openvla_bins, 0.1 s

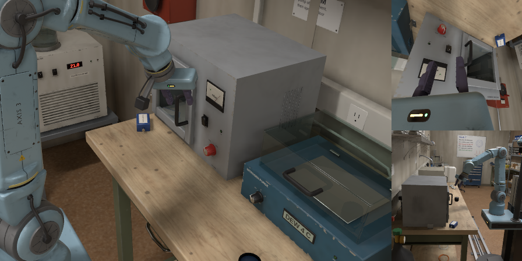R -58 -76 1064, 23 62 75, -95 -4 32, 40. Camera 1646, 4 -85 -53

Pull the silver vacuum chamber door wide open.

120 128 143 136 140 145 141
